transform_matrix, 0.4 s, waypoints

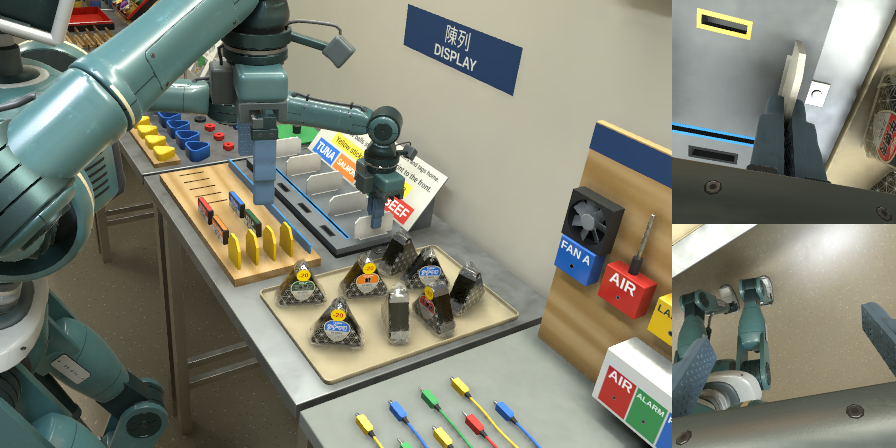R 324 -331 412, 0 0 -100, 0 -100 0, 110. L 637 130 56, 0 0 -100, 26 -96 0, 3. Base. Camera 229 -979 725, 24 83 -50, 97 -25 7
right matrix: 1.000 0.000 0.000 0.324 0.000 -1.000 0.000 -0.331 0.000 0.000 -1.000 0.412; gripper: 0.110
left matrix: 0.965 0.263 -0.005 0.637 0.263 -0.965 0.000 0.130 -0.005 -0.001 -1.000 0.056; gripper: 0.003
base: 0.000 0.000 0.000

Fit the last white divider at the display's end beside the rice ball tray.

left matrix: 0.965 0.263 -0.004 0.638 0.263 -0.965 0.000 0.130 -0.004 -0.001 -1.000 0.033; gripper: 0.000
